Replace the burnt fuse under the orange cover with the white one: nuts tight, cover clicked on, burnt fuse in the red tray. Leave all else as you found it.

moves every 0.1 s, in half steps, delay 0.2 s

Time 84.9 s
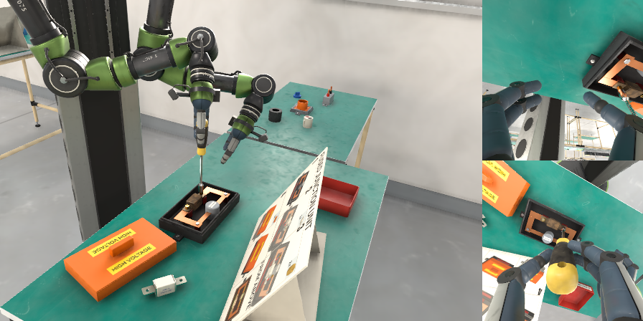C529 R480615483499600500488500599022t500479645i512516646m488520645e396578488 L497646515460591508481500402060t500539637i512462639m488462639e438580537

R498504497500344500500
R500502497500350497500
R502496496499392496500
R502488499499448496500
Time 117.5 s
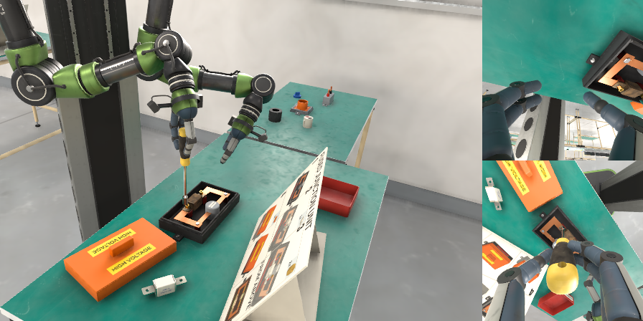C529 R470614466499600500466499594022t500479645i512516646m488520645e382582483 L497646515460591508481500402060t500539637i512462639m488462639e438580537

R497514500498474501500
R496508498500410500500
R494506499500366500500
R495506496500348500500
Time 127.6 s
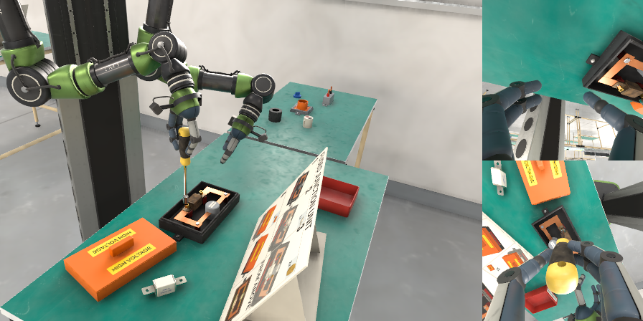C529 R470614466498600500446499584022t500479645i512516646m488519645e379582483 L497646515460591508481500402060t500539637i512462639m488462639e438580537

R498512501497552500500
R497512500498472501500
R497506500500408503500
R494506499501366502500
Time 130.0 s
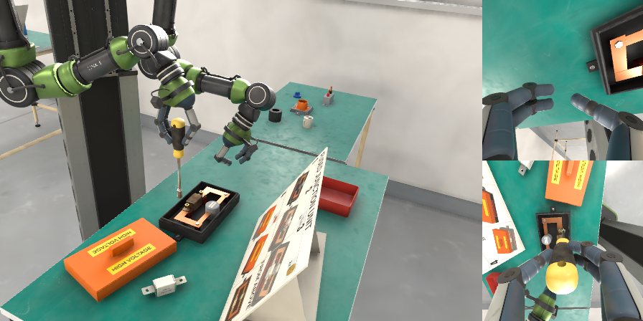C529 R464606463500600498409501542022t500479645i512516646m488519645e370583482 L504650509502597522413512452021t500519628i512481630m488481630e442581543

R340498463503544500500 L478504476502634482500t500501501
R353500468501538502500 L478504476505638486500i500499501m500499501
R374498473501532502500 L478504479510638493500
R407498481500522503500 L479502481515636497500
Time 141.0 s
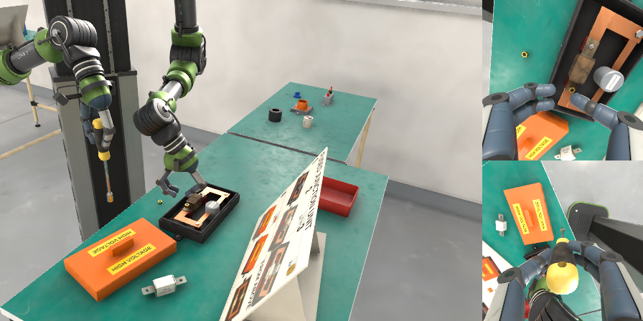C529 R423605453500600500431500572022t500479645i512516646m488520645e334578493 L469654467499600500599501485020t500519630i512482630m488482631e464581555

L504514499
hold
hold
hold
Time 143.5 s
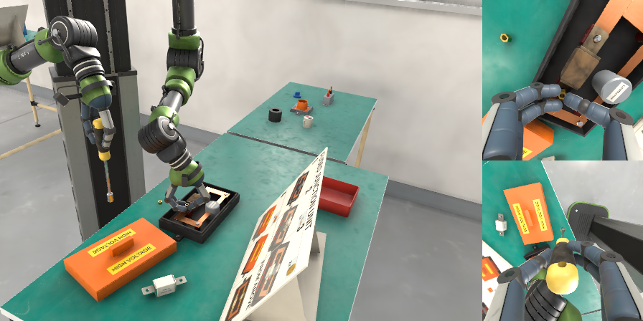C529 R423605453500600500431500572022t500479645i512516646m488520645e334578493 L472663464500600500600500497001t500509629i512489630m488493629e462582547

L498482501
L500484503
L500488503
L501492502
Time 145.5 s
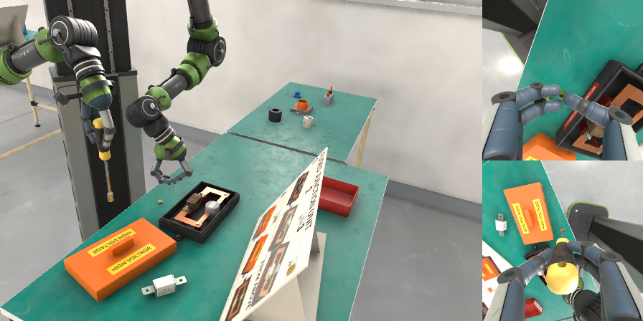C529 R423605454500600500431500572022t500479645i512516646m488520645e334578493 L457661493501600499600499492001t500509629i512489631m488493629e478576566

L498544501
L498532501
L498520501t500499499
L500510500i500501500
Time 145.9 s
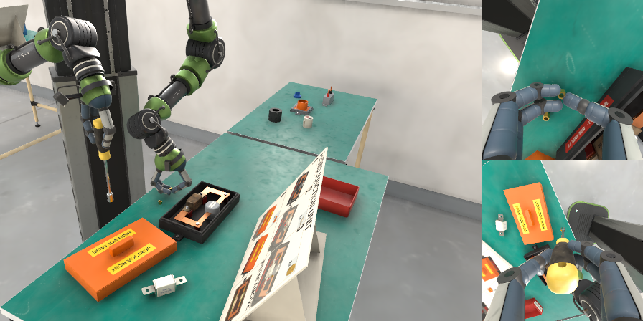C529 R423605453500600500431500572022t500479645i512516646m488520645e334578493 L457670494500600500600500492001t500509629i512489631m488493629e477577564

L500504500t500501500i500499500m500499500
Lt500503501i500498500m500498500
Lt500504501i500496500m500496500
Lt500506501i500495500m500495500
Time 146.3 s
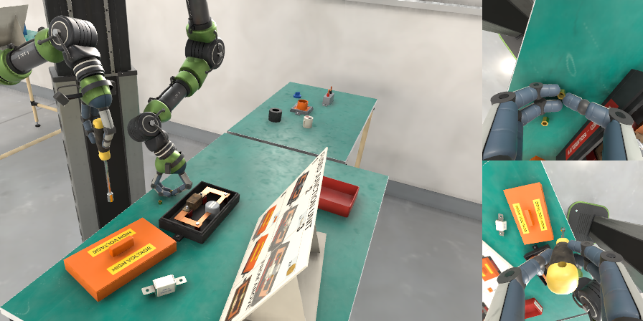C529 R423605454500600500431500572022t500479645i512516646m488520645e334578493 L457672494500600500600500492001t500509628i512488631m488493629e477578563

Lt500511501i500492500m500492501
Lt500512502i500492500m500493501
Lt500512502i500493500
Lt500509503i500495501m500497501
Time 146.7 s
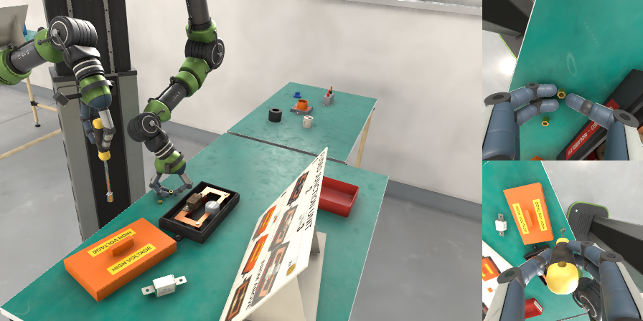C529 R423605454500600500431500572022t500479645i512516646m488520645e334578493 L457672494500600500600500492013t500514628i512482630m488486629e477578563

Lt500508503i500500501
Lt500503501i500500501
Lt500499500i500502499m500501499
Lt500497500i500502499m500502499
hold
Lt500498500
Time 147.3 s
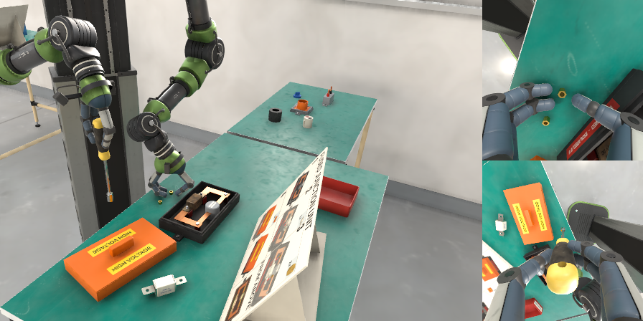C529 R423605454500600500431500572022t500479645i512516646m488520645e334578493 L457672494500600500600500492023t500521628i512478631m488483630e477578563

Lt500498500i500501500
L497496502t500499500m500499500
L497484502t500504501i500497500m500495501
L498458501500504500500t500510502i500493501m500489501
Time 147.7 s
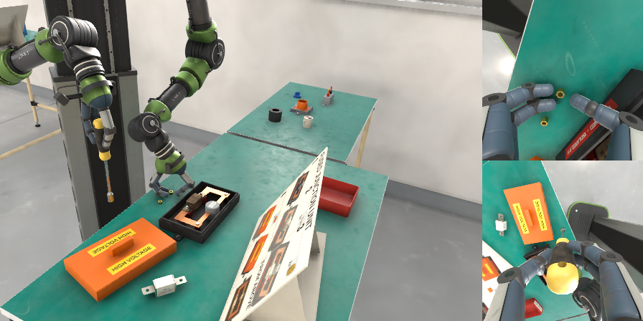C529 R423605453500600500431500572022t500479645i512516646m488520645e334578493 L457672494500600500600500492019t500518628i512480630m488484630e477578563

L500426500500510500500t500511502i500492501m500489501
L513406488500520500500
L534400465500532500500m500496500
L560420439500538500500
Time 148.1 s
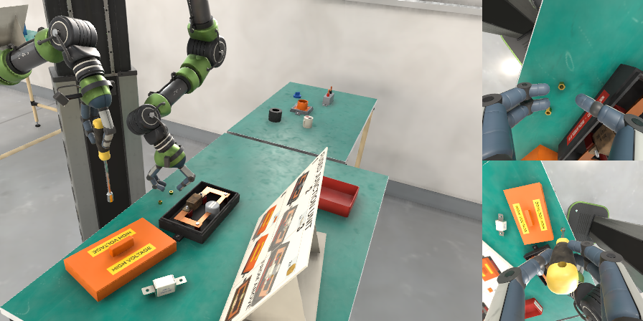C529 R423605453500600500431500572022t500479645i512516646m488520645e334578493 L457664494500600500599500489036t500527630i512473631m488474631e478577565

L580452420500542500500
L587488415499538498500
L581520421498534497500
L562544443498524497500
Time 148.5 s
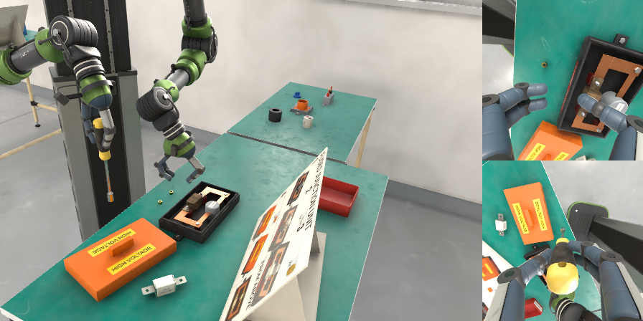C529 R423605454500600500431500572022t500479645i512516646m488520645e334578493 L466652484499600500595501468040t500529630i512472631m488472631e472575571

L537556466498516497500
L517554485
L505542496
L502528499
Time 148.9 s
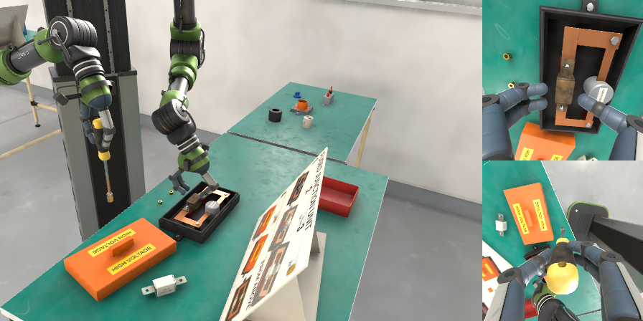C529 R423605453500600500431500572022t500479645i512516646m488520645e334578493 L476659475500600500590500456040t500529630i512472631m488472631e462578566

L500514500
L500508500500500500500
Lt500503501
Lt500493501i500509500m500508500
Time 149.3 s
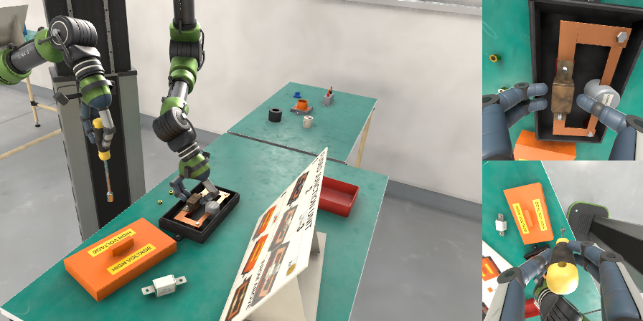C529 R423605454500600500431500572022t500479645i512516646m488520645e334578493 L476663474501600499589499455039t500527629i512472631m488472631e462579564

Lt500489501i500512500m500512500
L500502500t500489501i500512500m500512500
Lt500498499i500502499m500502499
Lt500497496i500503497m500502497
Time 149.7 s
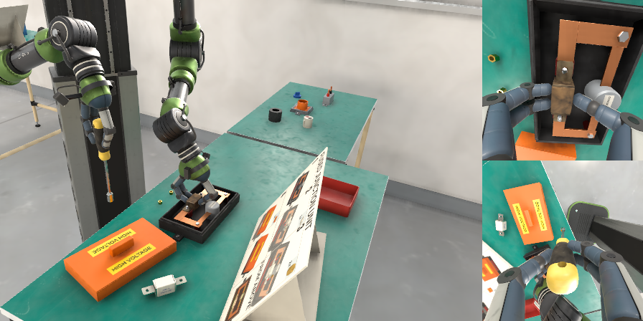C529 R423605453500600500431500572022t500479645i512516646m488520645e334578493 L476664474501600500589499455024t500521630i512479631m488479631e461579564

Lt500493494i500505496m500505496
hold
Lt500492497i500506498m500506498
Lt500493497
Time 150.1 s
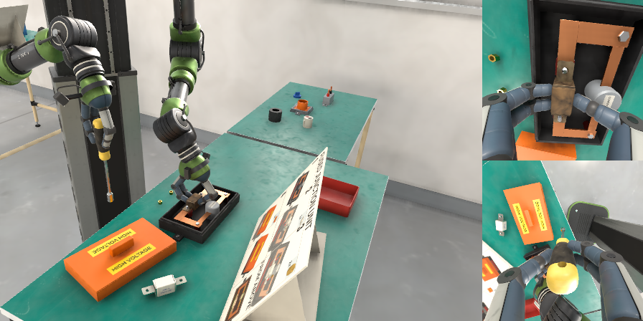C529 R423605453500600500431500572022t500479645i512516646m488520645e334578493 L476664474500600500589500455023t500520628i512480630m488479630e461579564

hold
hold
L498492501
L498486501
L500482500
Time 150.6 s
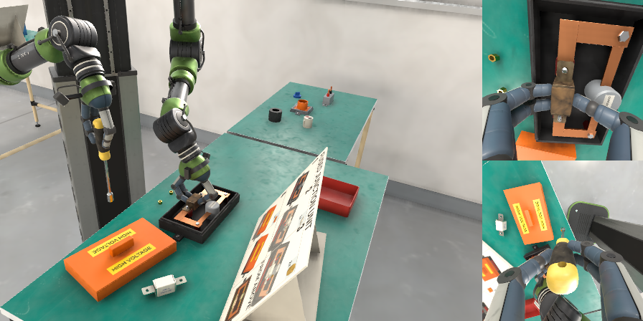C529 R423605453500600500431500572022t500479645i512516646m488520645e334578493 L476664474500600500589500455023t500520628i512479630m488479630e461579564

L501478502
L501462502
L505446504500496500500
L536428509500484500500
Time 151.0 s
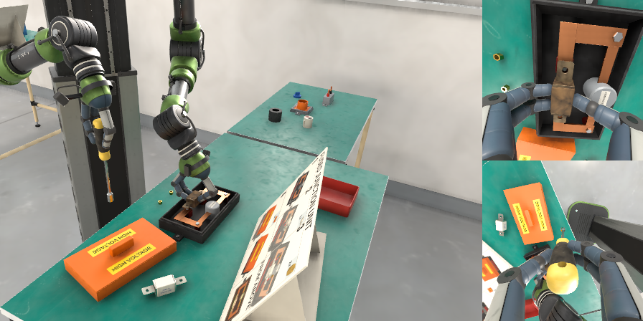C529 R423605453500600500431500572022t500479645i512516646m488520645e334578493 L476661474500600500589500455023t500520628i512479630m488479630e461579564

L573420519500470500500
L610436526500456500500
L634460532500446500500
L648482534502438499500
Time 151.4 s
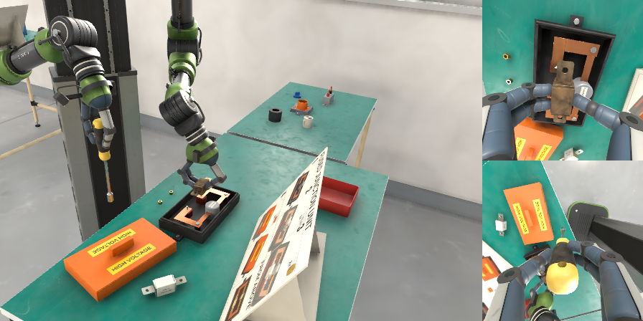C529 R423605453500600500431500572022t500479645i512516646m488520645e334578493 L483650476500600499593500464023t500520628i512479630m488479630e459578567

L655494536502434499500
L655498536502430499500
L655500536502426499500
L655498536500424497500
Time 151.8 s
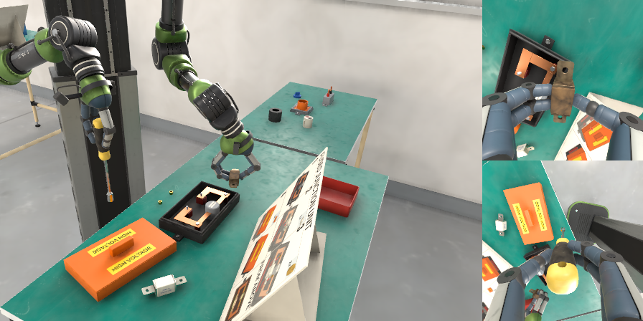C529 R423605454500600500431500572022t500479645i512516646m488520645e334578493 L507646481499600499600501498023t500520628i512479630m488479630e449579559

L655498536500422497500
L655498536500424497500
L655498536503424498500
L655498536503428498500
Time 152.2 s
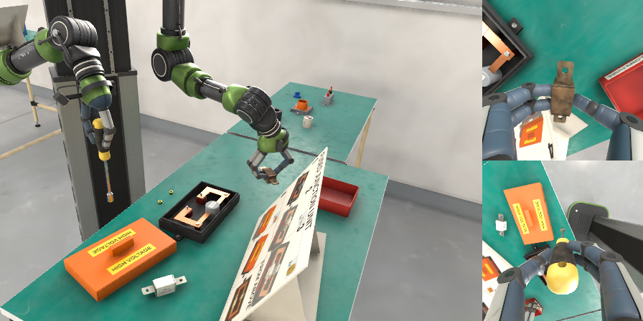C529 R423605453500600500431500572022t500479645i512516646m488520645e334578493 L532646487499600499592501540023t500520628i512480630m488479630e453583543

L655498536502432499500
L649502535502440499500
L638506534502448499500
L613516527502460499500
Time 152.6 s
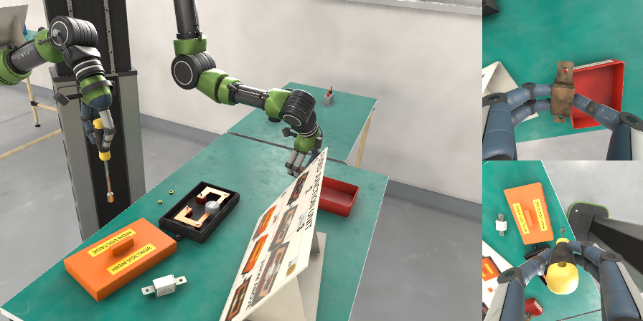C529 R423605453500600500431500572022t500479645i512516646m488520645e334578493 L558647493499600499569501573023t500520628i512479630m488479630e471583528

L587524521502470499500
L552528514502480499500t500494498i500507497
L526524508500488497500
L508516504
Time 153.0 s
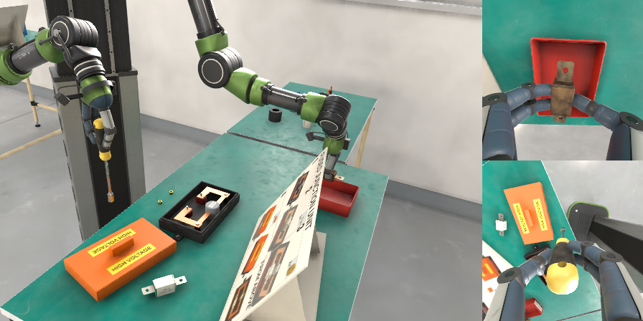C529 R424605453500600500431500572022t500479645i512516646m488520645e334578493 L576650497499600500550501586023t500520628i512480630m488479630e490578520

hold
hold
hold
hold
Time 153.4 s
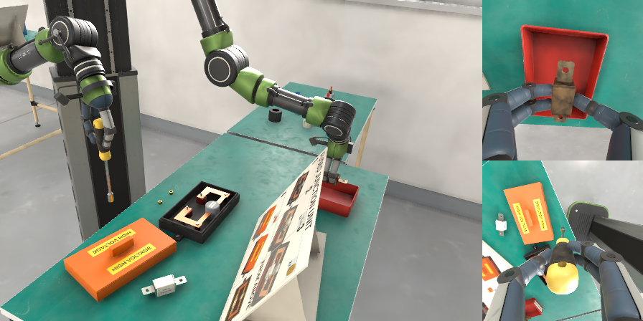C529 R424605453500600500431500572022t500479645i512516646m488520645e334578493 L578653498500600500547500588023t500520629i512480630m488480630e495576519

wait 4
L493508500
L490524500
L490544500
L494556499
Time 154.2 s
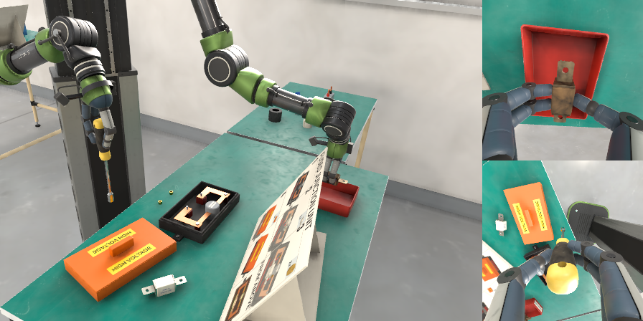C529 R424605453500600500431500572022t500479645i512516646m488520645e334578493 L578653497500600500547500588023t500520629i512480630m488480630e494576519

L497556500
L497550500
L497536500
L497524502500500500500t500495498i500505498m500504498
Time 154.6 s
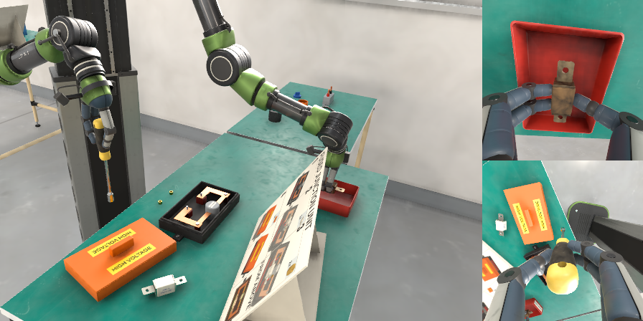C529 R424605453500600500431500572022t500479645i512516646m488520645e334578493 L577662497500600500547500588023t500520629i512480630m488480630e497575517

L497512502t500498499i500502499m500502499
Lt500501500i500499500m500499500
Lt500502500i500498500m500498500
Lt500503500i500497500m500497500
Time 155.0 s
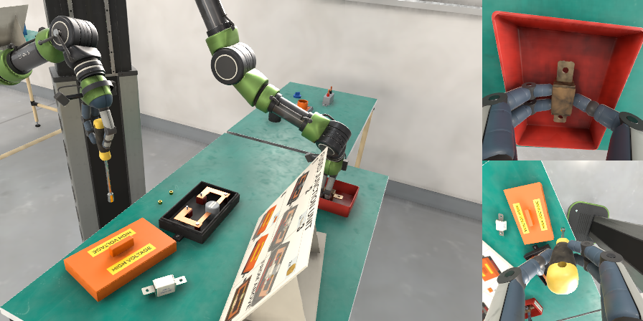C529 R424605453500600500431500572022t500479645i512516646m488520645e334578493 L577667497500600500547500588024t500521629i512480630m488480630e499573516

Lt500504500i500496500m500496500
Lt500507500i500493500m500493500
hold
hold
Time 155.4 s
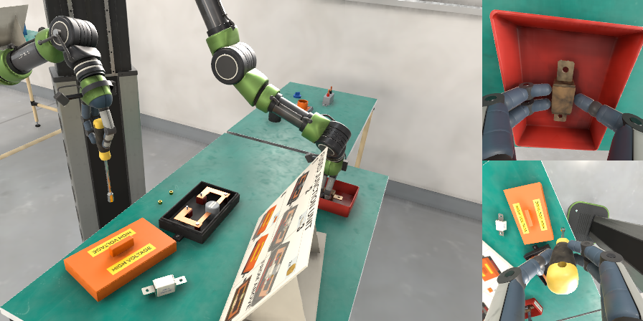C529 R423605453500600500431500572022t500479645i512516646m488520645e334578493 L577667497500600500547500588032t500525629i512476631m488476630e500573516

hold
Lt500501500
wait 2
L498482501
L496462501
L486428498500506500500
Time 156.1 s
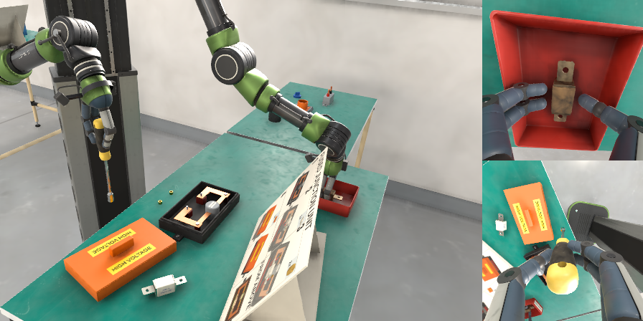C529 R424605453500600500431500572022t500479645i512516646m488520645e334578493 L577668497500600500547500588042t500530629i512471631m488471630e499573516

L467406492500514500500
L424410481500526500500
L382432470500538500500
L350462463500548500500
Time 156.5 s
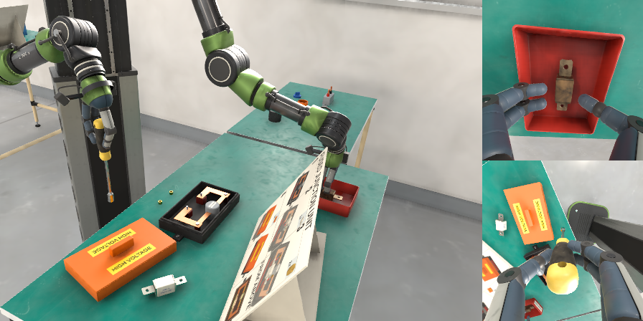C529 R424605453500600500431500572022t500479645i512516646m488520645e334578493 L576658497500600500549500587042t500530629i512471631m488471630e493576518

L337482460500556500500
L334492457500562503500
L335498456500566503500
L339500451500570503500
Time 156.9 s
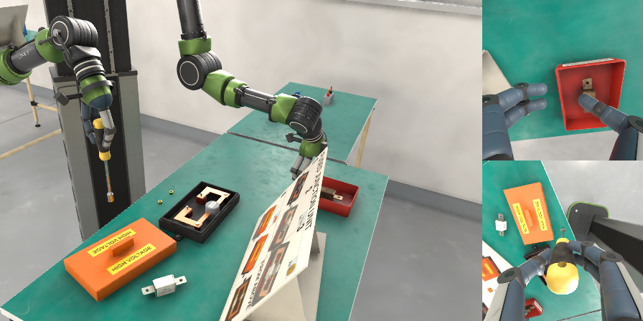C529 R423605453500600500431500572022t500479645i512516646m488520645e334578493 L555650491501600500569499573042t500530629i512471631m488471630e472582527

L343500443498574501500
L351500427498576501500
L363500409498578501500
L379500390498580501500
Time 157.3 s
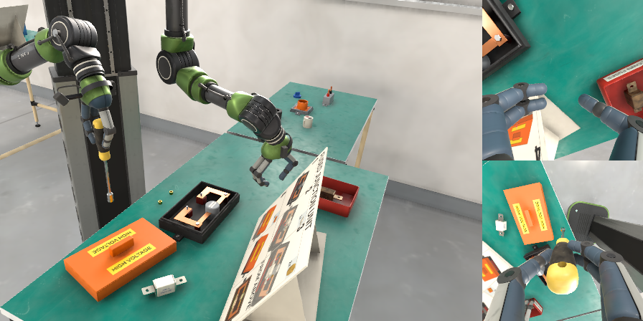C529 R423605453500600500431500572022t500479645i512516646m488520645e335578493 L529650483500600501591499541042t500530629i512471631m488471630e456583540

L391500376498580501500
L401500367500580503500
L406502360500580503500
L408500359500578503500
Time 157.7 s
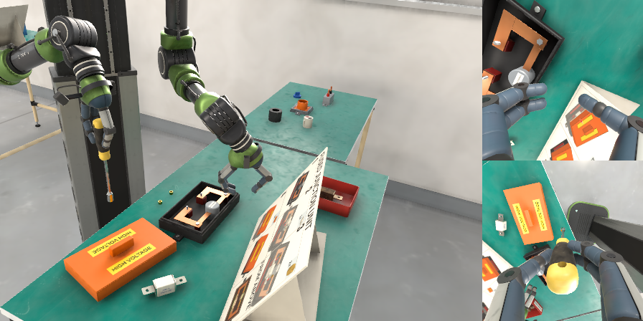C529 R423605454500600500431500572022t500479645i512516646m488520645e335578493 L508649466501600501600499498042t500530629i512471631m488471630e457583545

L408500359497576502500
L407498358497574502500
L407498358497570502500
L409498356498566501500
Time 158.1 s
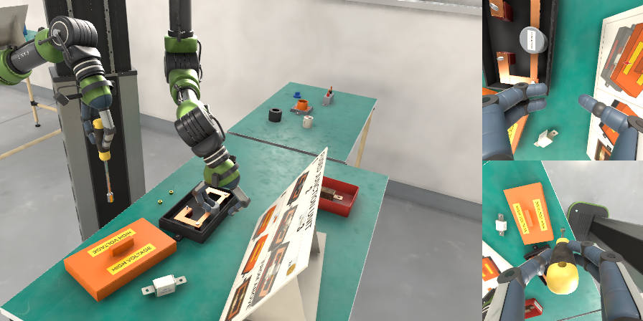C529 R423605453500600500431500572022t500479645i512516646m488520645e335578493 L493650443501600501589500455042t500530629i512471631m488471630e461583535

L410500358498562501500
L414504367498554501500
L422510381498546501500
L436522405498534501500
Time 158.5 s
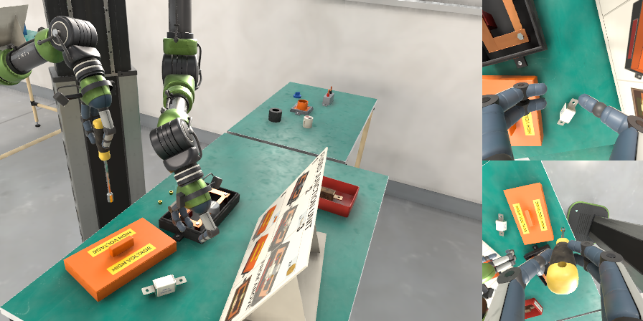C529 R423605453500600500431500572022t500479645i512516646m488520645e334578493 L479650420501600501566500425042t500530629i512471631m488471630e462582518

L454530430498526501500
L471532457498516501500
L485526479498510501500
L494518492
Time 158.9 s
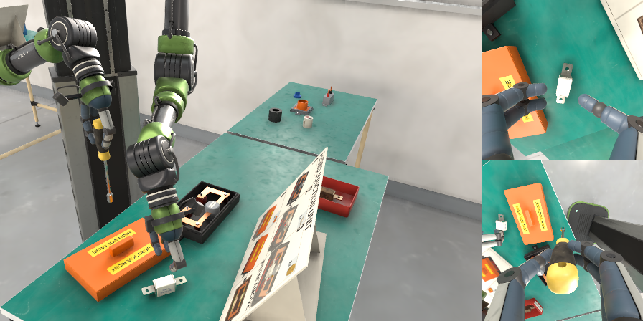C529 R423605453500600500431500572022t500479645i512516646m488520645e334578493 L468653403501600501548500412042t500530629i512471631m488471630e460577502

L497510500
L500502500498502501500
hold
hold
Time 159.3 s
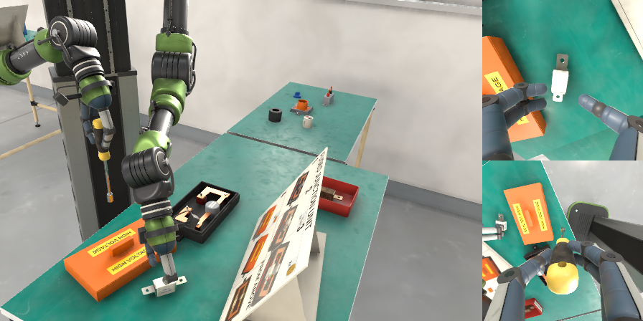C529 R423605453500600500431500572022t500479645i512516646m488520645e334578493 L466657399500600500544500410042t500530629i512471631m488471630e460576498

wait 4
L502500503
hold
hold
L500498503
hold
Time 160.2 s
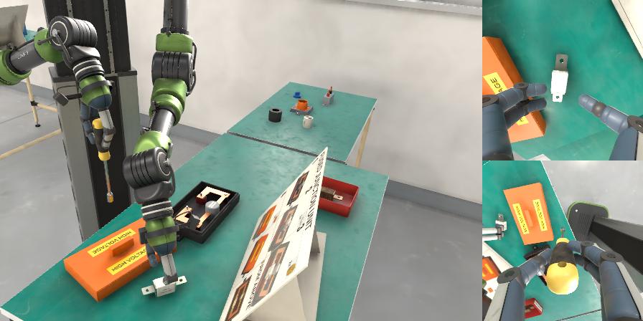C529 R423605453500600500431500572022t500479645i512516646m488520645e334578493 L466657399500600500544500410042t500530629i512471631m488471630e460576498

hold
L500512507t500501500i500499500m500499500
L500528510500502500500
L501546512500504500500
L500556510
L500550507
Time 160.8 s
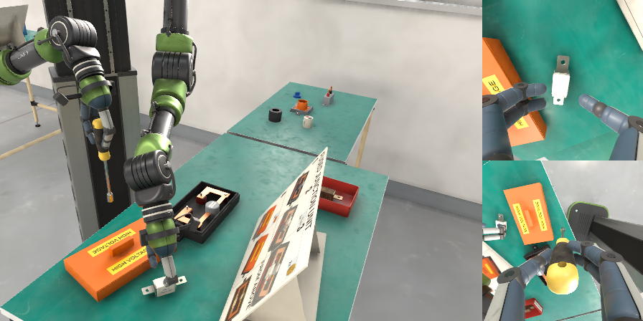C529 R423605453500600500431500572022t500479645i512516646m488520645e334578493 L466660400500600500543500410043t500531629i512470631m488470630e460576498

L501538504498502501500
L500520503
L500508503
hold
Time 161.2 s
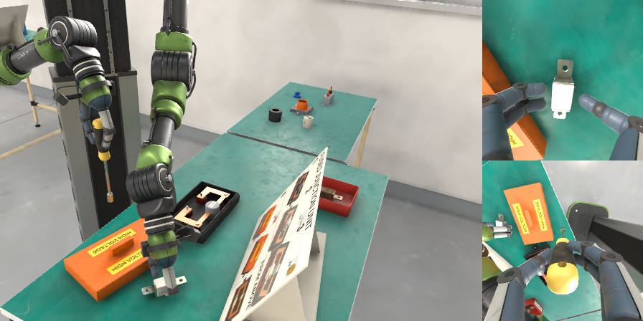C529 R423605453500600500431500572022t500479645i512516646m488520645e334578493 L466668401500600500542500409044t500531629i512470631m488470630e460575495

Lt500496500i500504500m500504500
Lt500488500i500512500m500512500
Lt500488500i500512500m500512500
Lt500489500i500511500m500511500
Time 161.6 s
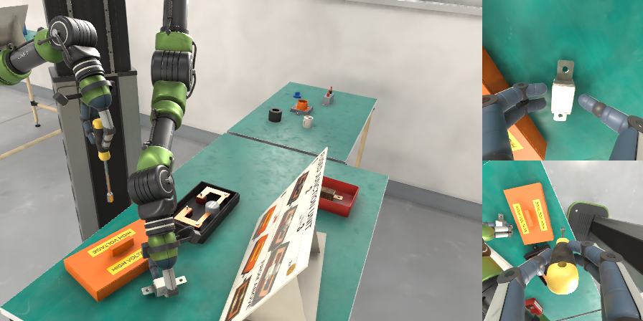C529 R423605453500600500431500572022t500479645i512516646m488520645e334578493 L466668401500600500541500409040t500529629i512472631m488472630e460575495

Lt500499499i500501499m500501499
Lt500497497i500503498m500502498
Lt500493494i500505496m500505496
hold
Lt500492497i500506498m500506498
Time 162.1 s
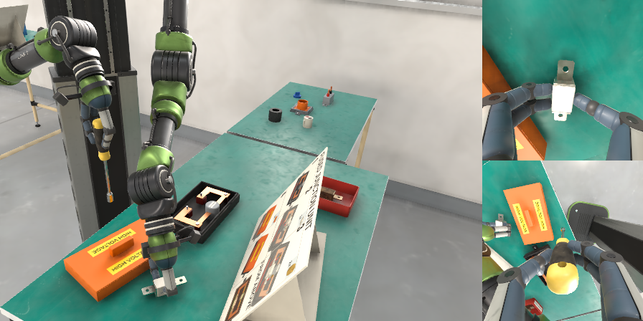C529 R423605453500600500431500572022t500479645i512516646m488520645e334578493 L466668401500600500541500409025t500522630i512480631m488479631e460575495

hold
hold
L500484503i500507497
L501466502
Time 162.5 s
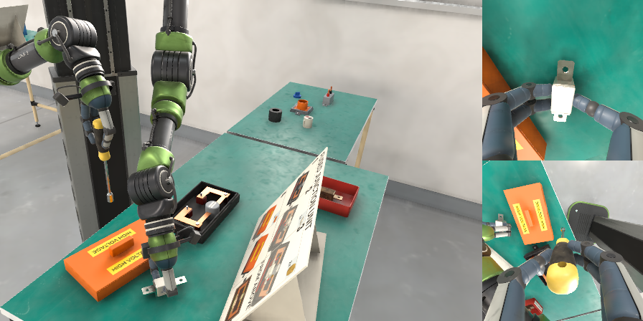C529 R423605453500600500431500572022t500479645i512516646m488520645e334578493 L466668401500600500541500409023t500520628i512480630m488480630e460575495

L501430504500494500500
L502402513502488499500
L505392548502480499500
L510402589502474499500
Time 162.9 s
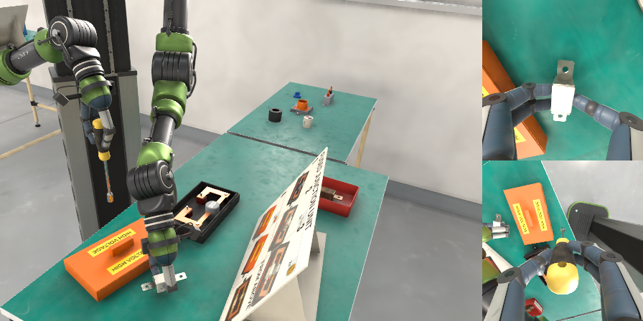C529 R423605453500600500431500572022t500479645i512516646m488520645e334578493 L466664401500600500542500409023t500520629i512480630m488480630e460576498

L515432627502466499500
L520462651502462499500
L523484661503458498500
L523496666504456499500
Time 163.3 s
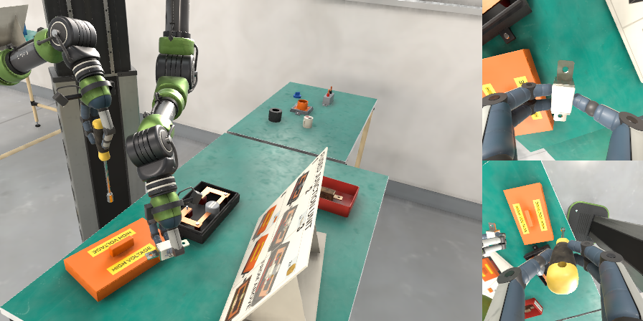C529 R423605453500600500431500572022t500479645i512516646m488520645e334578493 L467648412500600500554500416023t500520629i512480630m488480630e460581513

L521500665504456499500
L521502665504456499500
L521504665503458498500
L522508660503462498500
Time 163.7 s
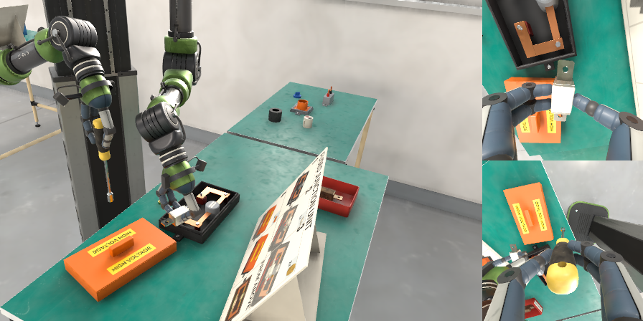C529 R423605453500600500431500572022t500479645i512516646m488520645e334578493 L471646438500600501572501431023t500520629i512480630m488480630e461583536

L520524644502468499500
L517540619503476500500
L510556579503484500500
L506562545502490499500
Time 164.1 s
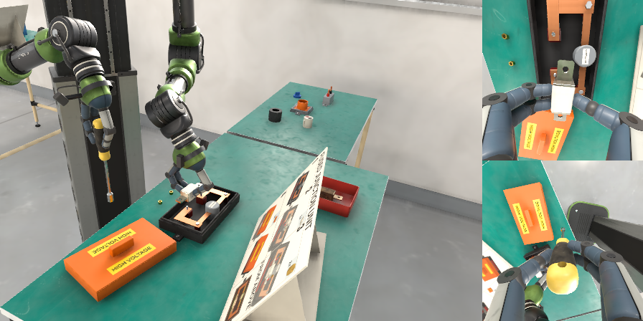C529 R423605453500600500431500572022t500479645i512516646m488520645e335578493 L475648464501600502586501449023t500520629i512480630m488480630e462580558

L501552519502494499500
L499538506
L500520500
L500510500
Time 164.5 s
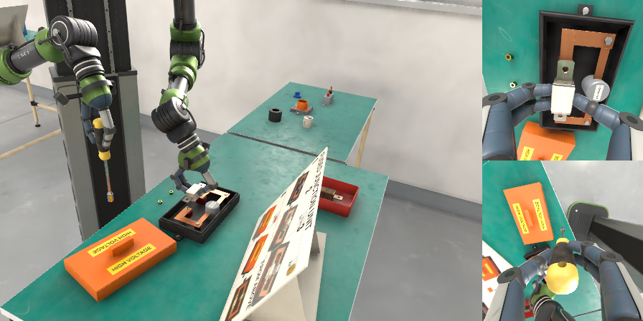C529 R423605454500600500431500572022t500479645i512516646m488520645e334578493 L476657475500600503590501456023t500520629i512480630m488480630e462579564

hold
hold
hold
hold
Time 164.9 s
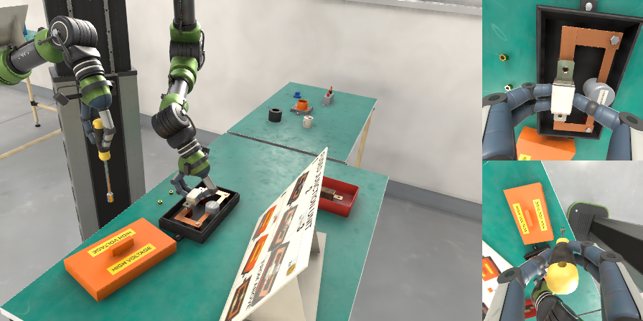C529 R423605453500600500431500572022t500479645i512516646m488520645e334578493 L476660475500600503590501456023t500520629i512480630m488480630e462579563

hold
hold
L497500500
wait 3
L500500500498500501500
